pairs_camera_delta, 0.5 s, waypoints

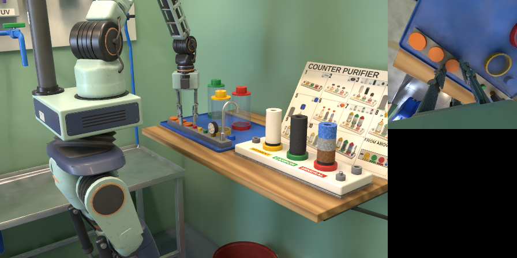R -24 -37 1594, 3 96 28, 99 0 -10, 38. Base. Camera 479, -3 -96 -29

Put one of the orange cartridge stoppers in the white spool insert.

position x=+3 y=-60 z=-32 grip=-10 | base forward=+0 left=+0 turn_left=+0.0
